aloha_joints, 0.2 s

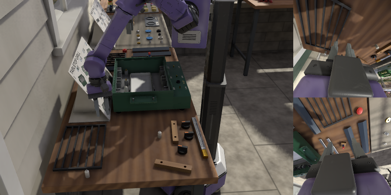R joints 147 43 21 125 -48 -63 66, 415 -245 195, 0 0 -100, 0 -100 0, 60. L joints 148 37 -27 102 -32 -42 -64, 381 566 133, -8 18 -98, -92 -38 1, 28. Torso joints 808. Base. Camera 58 1501 814, 12 -84 -53, -99 -13 -2
[2.591, 0.654, -0.468, 1.777, -0.560, -0.733, -1.122, 0.30, 2.568, 0.753, 0.372, 2.175, -0.845, -1.095, 1.149, 0.64, 0.808, 0.000, 0.000, 0.000]

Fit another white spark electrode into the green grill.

[2.559, 0.845, -0.479, 1.575, -0.733, -0.716, -1.456, 0.30, 2.568, 0.751, 0.373, 2.175, -0.845, -1.095, 1.150, 0.64, 0.808, 0.000, 0.000, 0.000]
